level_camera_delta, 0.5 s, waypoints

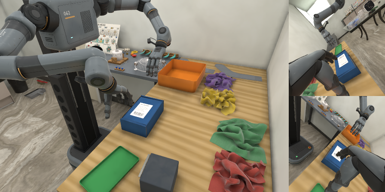R -135 439 576, -5 99 -9, 43 10 90, 96, tips 17 -13 122, 29 105 124, 6 107 125, -18 107 121. L 33 436 903, -6 98 -19, 38 19 91, 96, tips 17 13 122, 29 -106 123, 6 -106 124, -18 -107 121. Base. Camera 639, -2 55 83, 100 4 0

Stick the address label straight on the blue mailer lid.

R501501499500500501500t500500500i501501500m500500500r500500500 L501502499500500500500t500500500i500500500m500500500r500500500 B500500500
